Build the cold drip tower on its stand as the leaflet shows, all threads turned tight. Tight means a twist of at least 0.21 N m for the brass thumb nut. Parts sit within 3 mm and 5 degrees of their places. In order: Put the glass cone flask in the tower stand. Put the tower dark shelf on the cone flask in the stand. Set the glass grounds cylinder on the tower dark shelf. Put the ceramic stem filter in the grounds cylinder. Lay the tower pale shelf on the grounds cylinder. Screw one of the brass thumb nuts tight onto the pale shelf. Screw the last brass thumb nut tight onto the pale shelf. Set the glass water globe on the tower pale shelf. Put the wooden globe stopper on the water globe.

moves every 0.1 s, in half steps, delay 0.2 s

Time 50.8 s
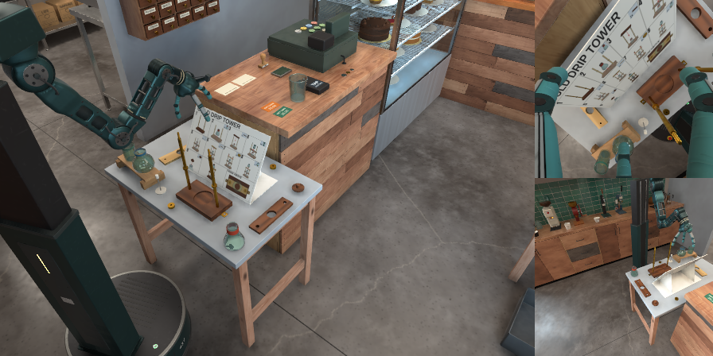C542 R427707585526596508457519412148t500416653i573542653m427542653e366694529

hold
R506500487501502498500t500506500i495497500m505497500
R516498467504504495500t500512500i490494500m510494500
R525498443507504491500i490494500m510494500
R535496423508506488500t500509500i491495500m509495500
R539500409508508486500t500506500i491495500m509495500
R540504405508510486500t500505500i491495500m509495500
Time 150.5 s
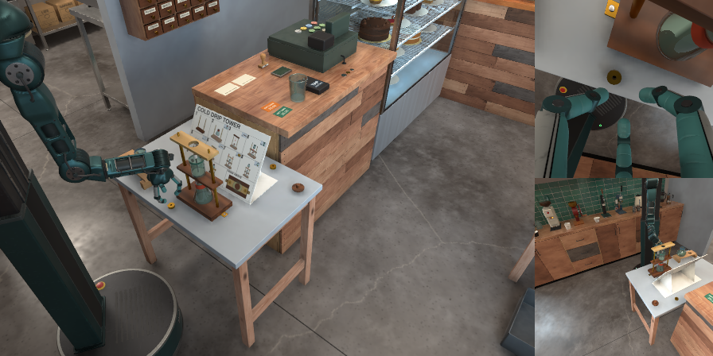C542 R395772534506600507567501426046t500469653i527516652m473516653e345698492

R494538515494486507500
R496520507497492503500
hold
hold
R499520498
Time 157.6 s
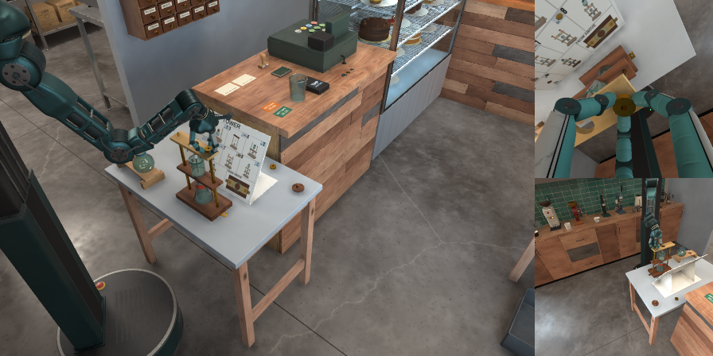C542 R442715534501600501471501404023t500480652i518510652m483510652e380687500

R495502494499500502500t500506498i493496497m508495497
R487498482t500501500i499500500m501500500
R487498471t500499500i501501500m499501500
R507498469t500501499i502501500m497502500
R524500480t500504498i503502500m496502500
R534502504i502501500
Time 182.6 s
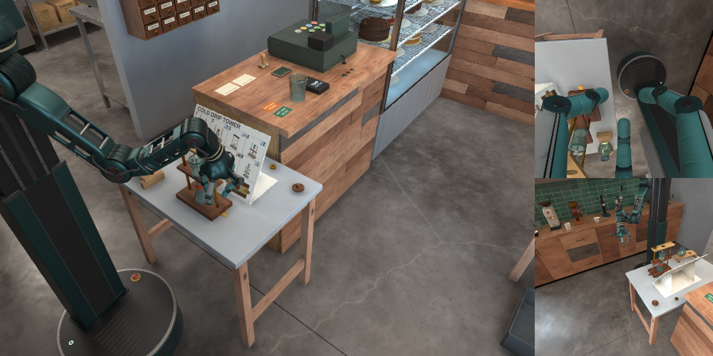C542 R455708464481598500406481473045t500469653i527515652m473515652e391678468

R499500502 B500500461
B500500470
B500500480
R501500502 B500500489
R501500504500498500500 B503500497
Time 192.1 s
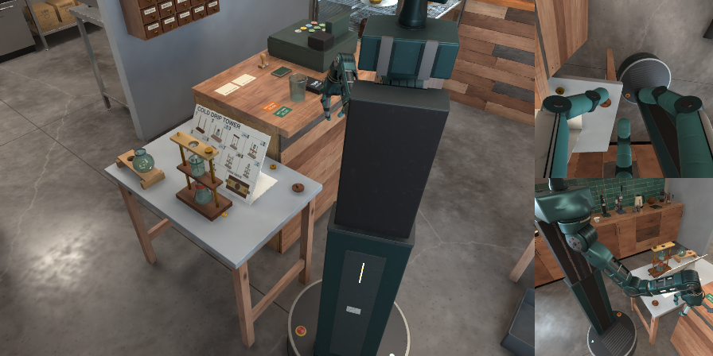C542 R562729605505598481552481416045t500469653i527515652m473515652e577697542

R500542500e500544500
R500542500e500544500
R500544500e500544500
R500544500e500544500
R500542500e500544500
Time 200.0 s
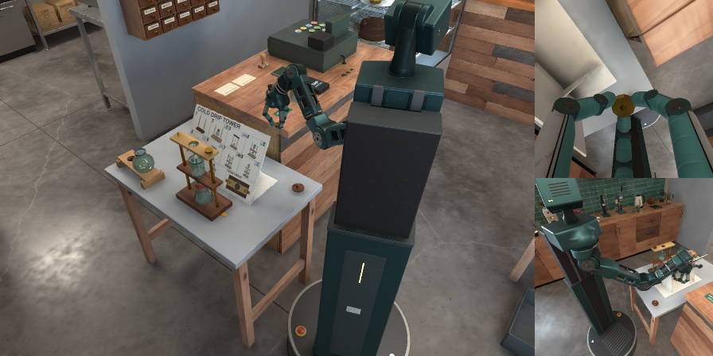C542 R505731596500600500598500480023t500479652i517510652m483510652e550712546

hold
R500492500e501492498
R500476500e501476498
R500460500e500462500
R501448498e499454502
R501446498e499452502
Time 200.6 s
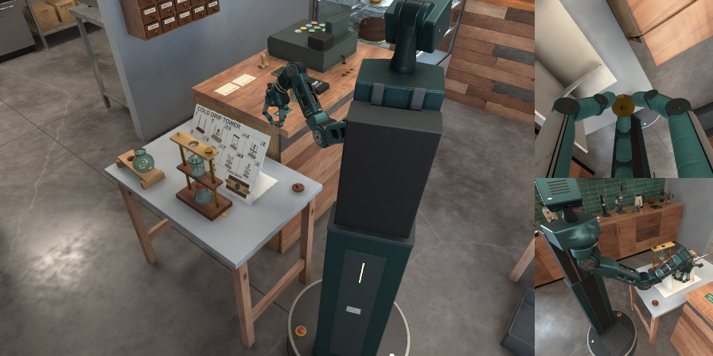C542 R505729596500600500598500480023t500479652i517510652m483510652e550710546

R500448500e499452502
R500454500e500456500
R500458500e500458500
R500460500e502460499
R502466501e503462497
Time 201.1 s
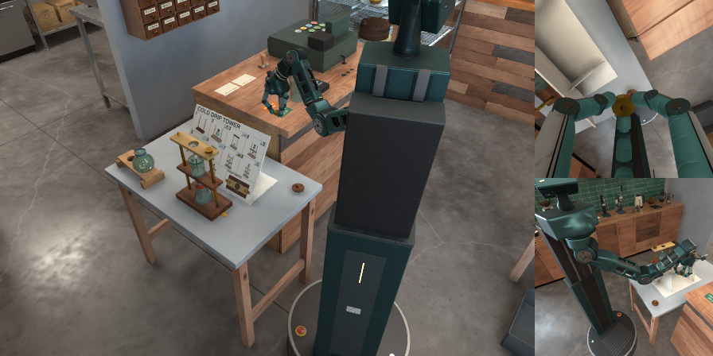C542 R505715596500600500598500480023t500479652i517510652m483510652e549697547

R502480501i488492494m512492494e504474495
Ri488492494m512492494
Ri488492494m512492494
Ri489492494m512491493
Ri489492494m512491493
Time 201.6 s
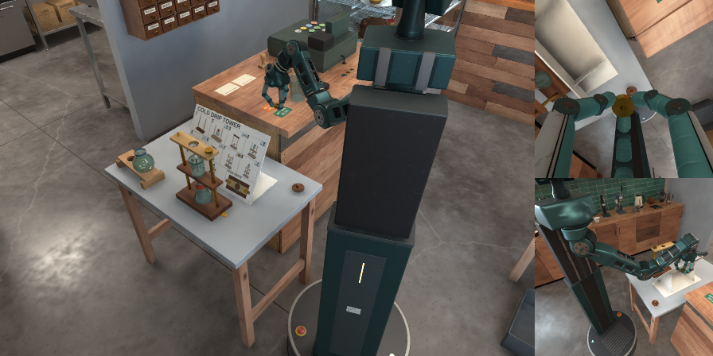C542 R505709596500600500598500480023t500480652i517510652m483510652e550689546

Ri489492494m512491493
R501496498i489492494m512491493
R501496498i489492494m512491493
R501496498i489492494m512491493
Ri489492494m512491493
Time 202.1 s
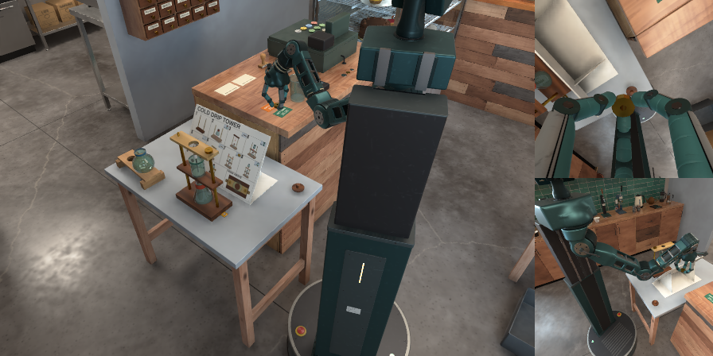C542 R505709596500600500598500480023t500479652i517510652m483510652e550690546

R500498500i489492494m512491493
Ri489492494m512491493
Ri489492494m512491493
Ri489492494m512491493 B499500498
Ri489492494m512491493 B495500494
Ri489492494m512491493 B490500487
Ri489492494m512491493 B485500480
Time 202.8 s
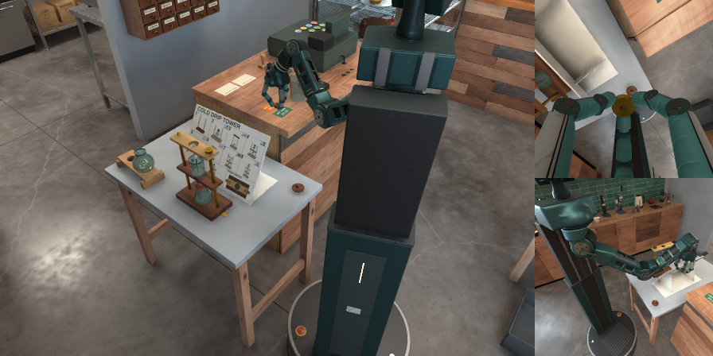C542 R505708595500600500598500480023t500479652i517510652m483510652e550689546

R499496496502498501500i489492494m512491493 B480500474
R501498496i489492494m512491493 B474501467
R502500499500500500500i489492494m512491493 B469501461
Ri489492494m512491493 B465501455
Ri489492494m512491493 B461502451
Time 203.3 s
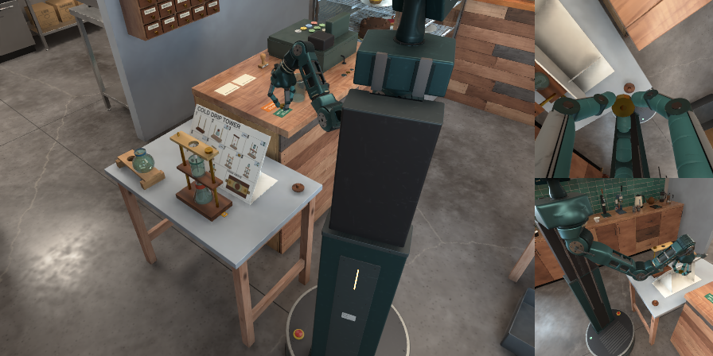C542 R512708593500600500596500474023t500479652i517510652m483510652e553690540

Ri489492494m512491493 B456502443
R501498498i489492494m512491493 B452503439
Ri489492494m512491493 B448503435
Ri489492494m512491493 B445504430
Ri489492494m512491493 B442504427
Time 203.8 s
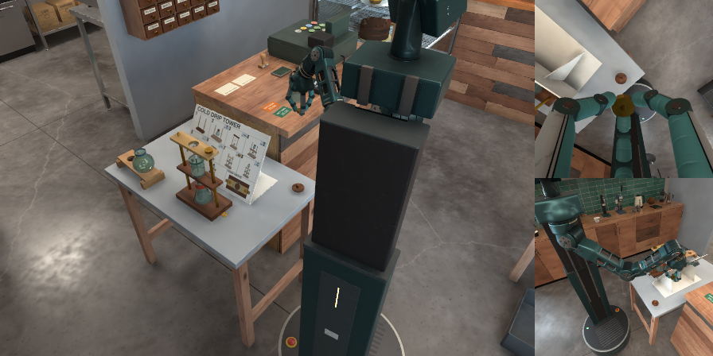C542 R530708583500600500589500455023t500479652i517510652m483510652e559690524

Ri489492494m512491493 B440504424
Ri489492494m512491493 B437505421
Ri489492494m511491493 B435505417
R500498500i489492494m511491493 B434506416
Ri489492494m511491493 B433506416
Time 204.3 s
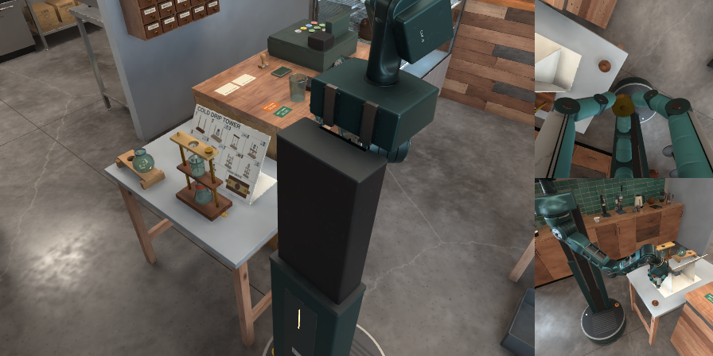C542 R550708564500600500574500433023t500479652i517510652m483510652e562690499

Ri489492494m511491494 B432506415
Ri489492494m511491494 B432506415
Ri489492494m511491494 B432506414
Ri489492494m511491494 B432506415
Ri489492494m511491494 B433506417
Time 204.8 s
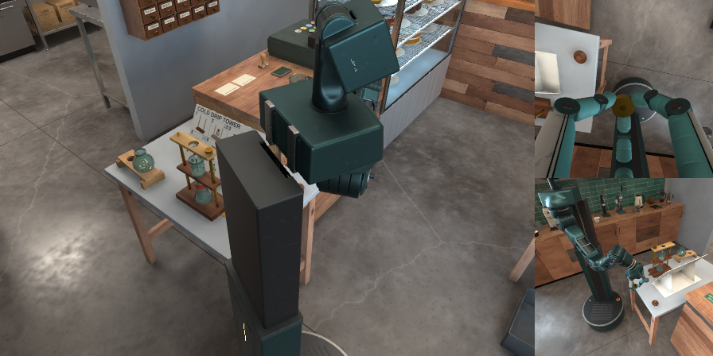C542 R566708536500600500549500413023t500480652i517510652m483510652e557689470

Ri489492494m511491494 B435506418
Ri489492494m511491494 B437506421
Ri489492494m511491494 B439505424
Ri489492494m511491494 B441505427
Ri489492494m511490494 B444505431
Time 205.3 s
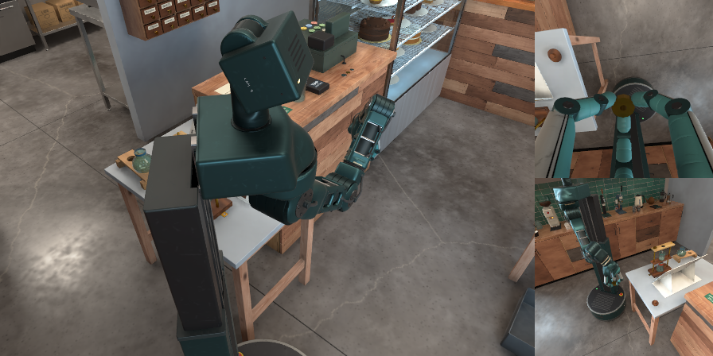C542 R572708504500600500519500402023t500480652i517510652m483510652e543689445

Ri489492494m511490494 B447504435
R499500502i489492494m511490494 B451504442
Ri489492494m511490494 B455503446
Ri489492494m511490494 B459503452
Ri489492494m511490494 B464502458
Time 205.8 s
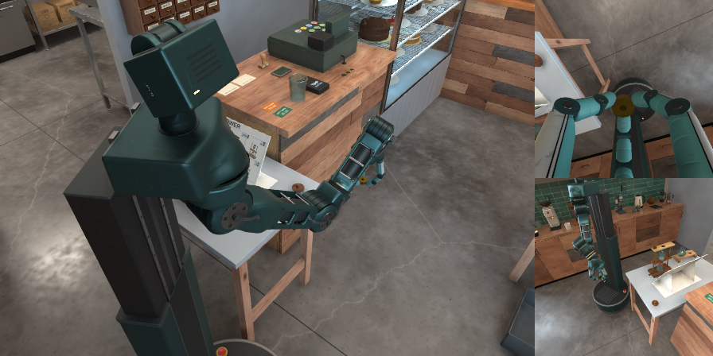C542 R569708478500600500493500400023t500480652i517510652m483510652e526689428

Ri489492494m511490493 B468502464
Ri489492494m511490493 B473501471
R502502501i489492494m511490493 B478501478
Ri489492494m511490494 B483501483
R501502502i489492494m511490494 B488501487
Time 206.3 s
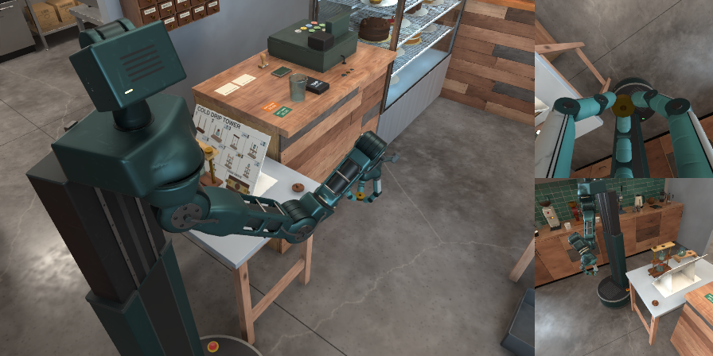C542 R564708462500600500476500403023t500480652i517510652m483510652e513689420

Ri489492494m511490494 B493501494
Ri489492494m511490494 B496501498
Ri489492494m511490494 B492501499
Ri489492494m511490494 B482501499
Ri489492494m511490494 B470501501
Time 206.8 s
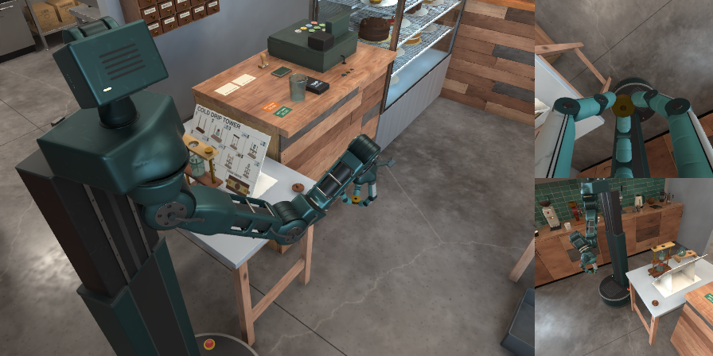C542 R561708460500600500472500404023t500480652i517510652m483510652e508690419

Ri489492494m511490494 B460500507
Ri489492494m511490494 B451499510
Ri489492494m511490494 B443499510
Ri489492494m511490494 B438499507
Ri489492494m511490494 B434499506
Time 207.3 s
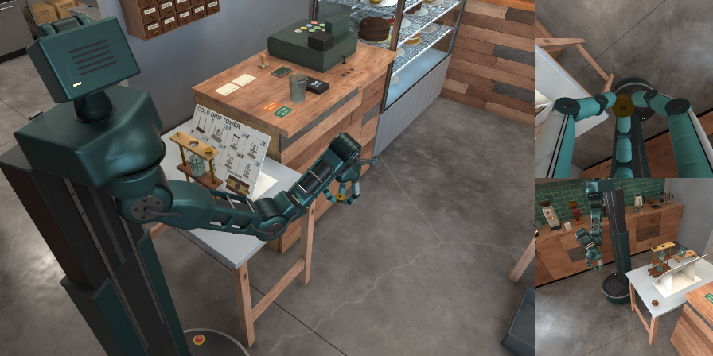C542 R547708463500600500471500404023t500480652i517510652m483510652e493689424

Ri489492495m511490494 B431498506
Ri489492495m511490494 B431498506
Rt500511495i489492495m511490494 B433498504
Ri489492494m511490494 B437498502
R502500499i489492494m511490494 B443498501
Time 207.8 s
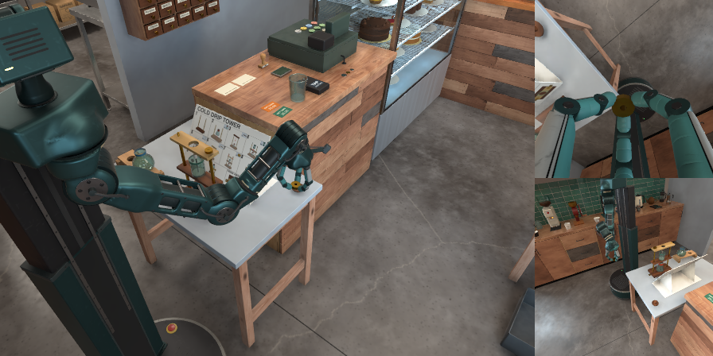C542 R514708478500600500472500404023t500480652i517510652m483510652e461689438

Ri489492494m511490494 B450498499
Ri489492494m511490493 B459498498
Ri489492494m511490493 B468499497
Ri489492494m511490493 B479499496
Ri489492494m511490494 B490499497
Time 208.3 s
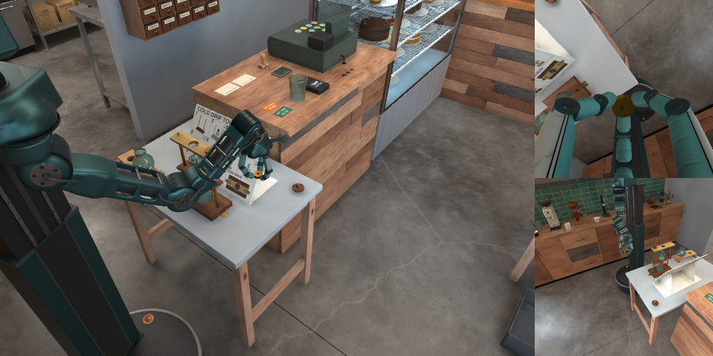C542 R486708490500600500473500404023t500480652i517510652m483510652e434690450

Ri489492494m511490494 B498499503
Ri489492494m511490494 B501499514
Ri489492494m511490494 B501499529
Ri489492494m511490494 B500499542
R494498507i489492494m511490494 B499499553
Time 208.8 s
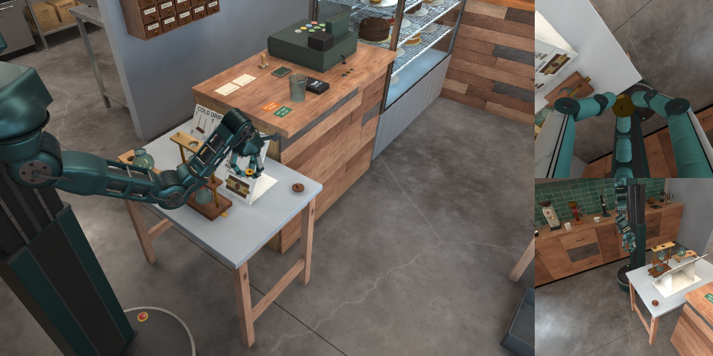C542 R481708493500600500473500404023t500480652i517510652m483510652e429690452

Ri489492494m511490494 B499499561
Ri489492494m511490494 B500499569
Ri489492494m511490493 B501499574
Ri489492494m511490493 B501499578
Ri489492494m511490494 B500499580
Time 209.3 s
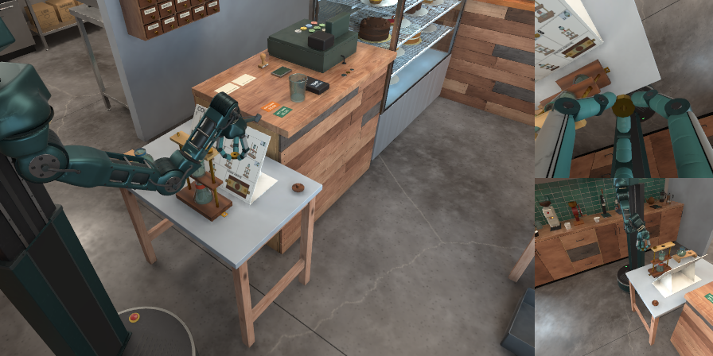C542 R466708518500600500493500400023t500480652i517510652m483510652e422689468

R498498501i489492494m511490494 B500499580
R496498501i489492494m511490494 B500499576
Ri489492494m511490494 B500499571
Ri489492494m511490494 B500499564
Ri489492494m511490494 B501499555
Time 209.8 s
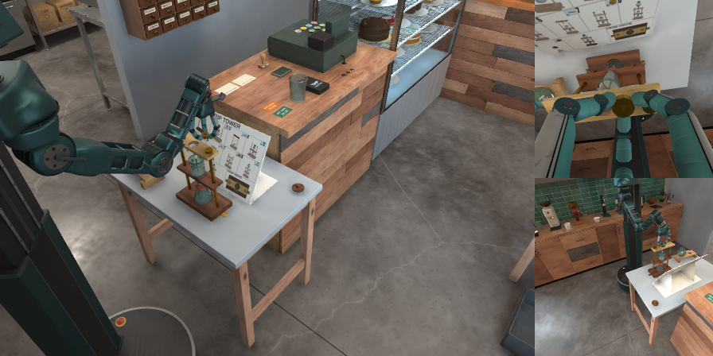C542 R436708548500600500521500402023t500480652i517510652m483510652e408689487

Ri489492494m511490494 B501499545
R502500499i489493494m511489494 B501498534
Ri489493494m511489493 B500498522
Ri489493494m511489493 B500498509
R503498497i489493494m511489493
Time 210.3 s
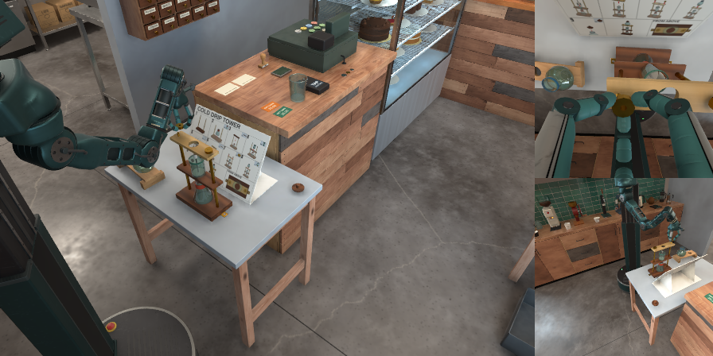C542 R412708562500600500540500408023t500480652i517510652m483510652e396689497

Ri489493494m511490494
Ri489493494m511490494
Rm511490494
Ri489493494m511490493
Ri489493494m511489493
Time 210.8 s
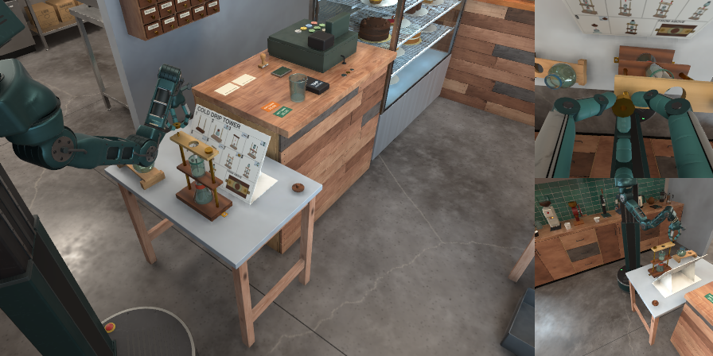C542 R410708563500600500541500409023t500480652i517510652m483510652e396690498

Rm511489494
Rm511490494
Rm511490494
Rm511489494
R499500498501500498500m511489494 B500500500
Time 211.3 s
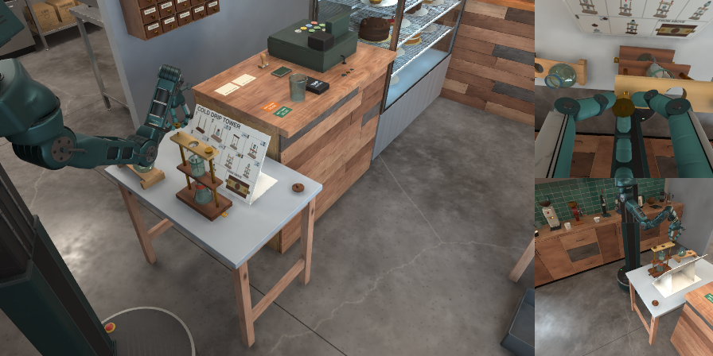C542 R410708563500600500541500409023t500480652i517510652m483510652e395690498

R498500491504500493500i489493495m511489494
R499504489507500491500m511489493
R498510491507500491500m511489493
R500510494m511489493
Rm511489493
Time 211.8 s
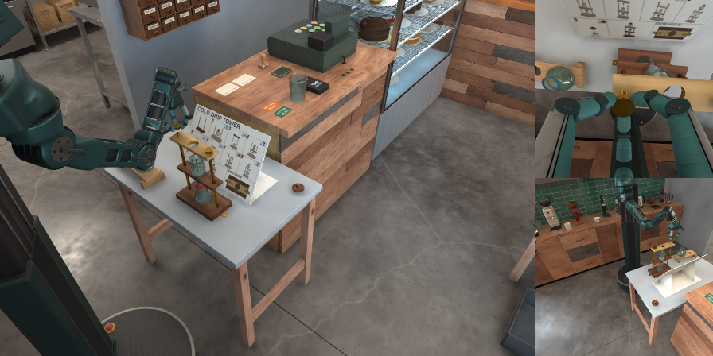C542 R410709561504600503541501409023t500480652i517510652m483510652e394692496

Rm511489493
Rm511489493
R500498500501500498500m511490493
Rm511490493
R500500500m511490493
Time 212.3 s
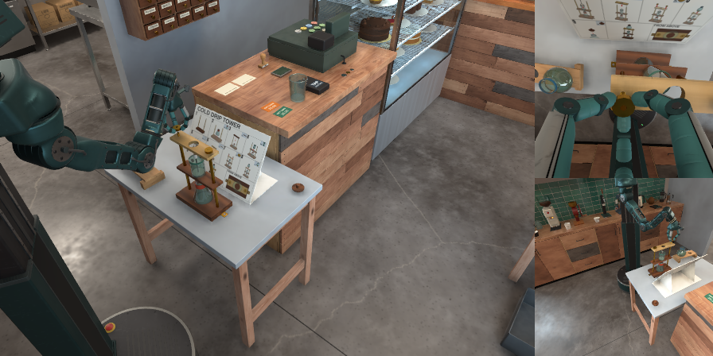C542 R410710561506600504541501409023t500480652i518510652m483510652e393694495

R500504500m511490493
R500508500499502502500m511490494
R500510500m511490494
R500510500m511490494
R500510500m511489493
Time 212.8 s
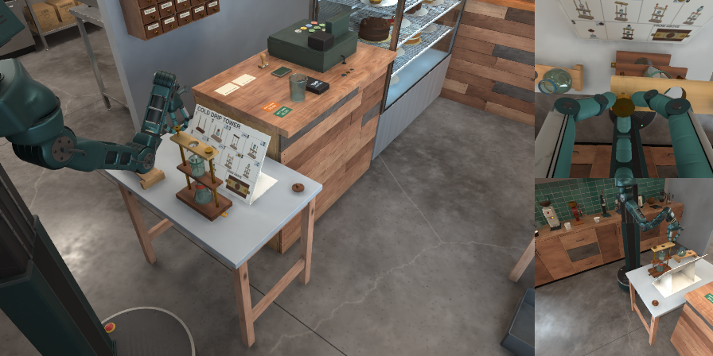C542 R410711561506600504540501408023t500480652i518510652m483510652e393694495

R500510500m511489493
R498512499m511489493
R500512500m511490493
R500510500m511490493
R500510500m511490494
